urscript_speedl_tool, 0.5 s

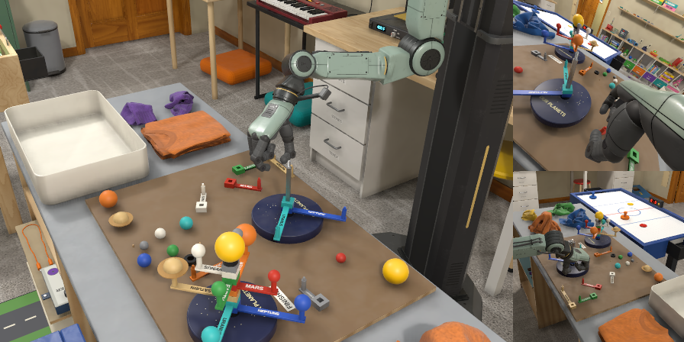R 45 699 1135, 9 98 -17, -75 -4 -66, 23, tips 22 27 129, 22 85 130, 8 53 90, -13 48 80. Base. Camera 1543, 0 53 85, 100 0 0

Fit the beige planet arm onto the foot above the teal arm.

speedl(in_tool([-0.105, -0.057, -0.010, 0.11, -0.25, -1.03]), a=5)
rq_move(205)
set_thumb([0.000, 0.000, 0.000])
set_index([0.000, 0.000, 0.000])
set_middle([0.000, 0.000, 0.000])
set_ring([0.000, 0.000, 0.000])
set_base([0.000, 0.000, 0.000])
